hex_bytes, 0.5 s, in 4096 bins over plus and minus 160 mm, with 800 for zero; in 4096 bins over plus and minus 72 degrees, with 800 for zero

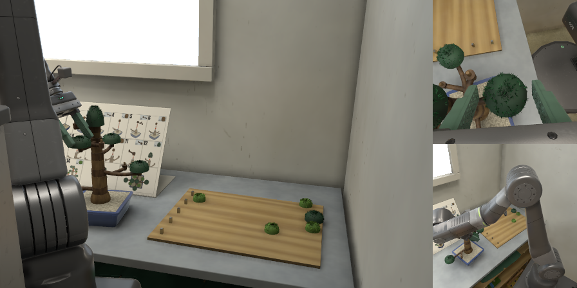R -343 296 997, 57 79 -21, -35 0 -94, 63. Base. Camera 555, 1 29 96, 100 -2 0

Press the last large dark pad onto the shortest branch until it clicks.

A1A7EA6438008008006C4800800800
